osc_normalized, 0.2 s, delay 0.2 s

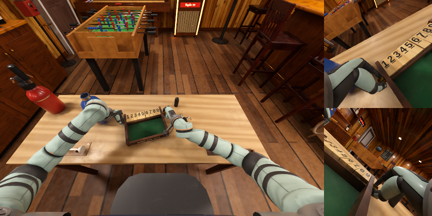R 508 -16 36, 46 29 -84, 82 23 53, 4, tips 13 28 104, 13 51 105, 6 38 53. L 445 229 36, -22 -28 -93, -92 -24 30, 5, tips 13 -26 104, 13 -51 106, 6 -37 54. Base. Head 0 46. Camera 137 1 581, 60 0 -80, 0 -100 0

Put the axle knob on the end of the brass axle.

[0.005, -0.003, 0.002, -0.067, 0.257, -0.001, 0.99, 0.000, 0.000, 0.000, 0.000, 0.000, 0.000, 0.000, 0.000, 0.000, 0.003, -0.001, 0.001, 0.042, -0.143, 0.000, 1.00, -0.001, 0.029, 0.011, -0.003, -0.031, 0.012, 0.000, 0.000, 0.000, 0.000, 0.000, 0.000, 0.000, 0.000]
